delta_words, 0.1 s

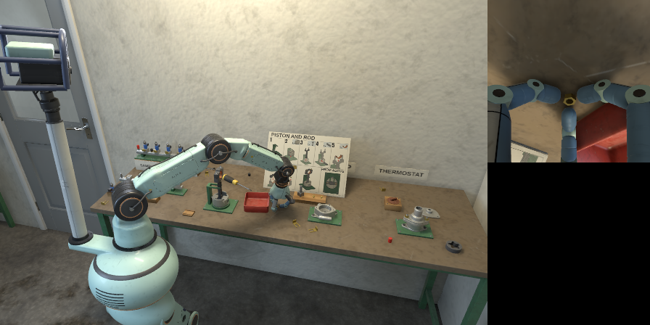R 130 995 1332, -10 98 15, -99 -9 -5, 23, tips 0 -19 132, 17 10 132, -17 10 132. Base. Camera 996, -2 49 87, 100 3 0

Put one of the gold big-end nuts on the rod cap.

R down 1 tipaway 0 close 6t500505500i496498500m504497500 B500500500
